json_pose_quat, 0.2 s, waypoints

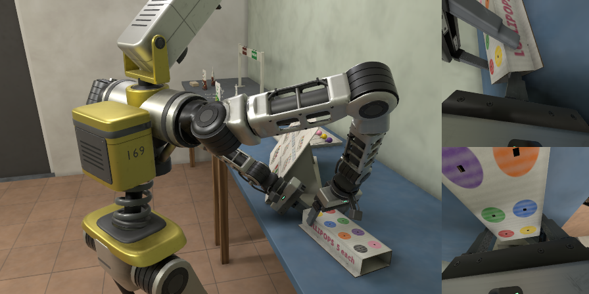R 374 -323 41, 18 39 -90, -91 42 0, 93. L 390 -279 15, 27 -80 -53, -17 50 -85, 0. Base. Camera -472 -721 610, 68 64 -36, 68 -73 -2
{"right": {"position": [0.374, -0.323, 0.041], "rotation": [0.186, -0.525, 0.822, 0.119], "gripper": 0.093}, "left": {"position": [0.390, -0.279, 0.015], "rotation": [0.076, -0.140, 0.864, -0.477], "gripper": 0.000}, "base": [0.000, 0.000, 0.000]}

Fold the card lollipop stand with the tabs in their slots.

{"right": {"position": [0.367, -0.320, 0.025], "rotation": [0.175, -0.527, 0.822, 0.128], "gripper": 0.087}, "left": {"position": [0.392, -0.276, 0.002], "rotation": [0.078, -0.144, 0.871, -0.463]}}
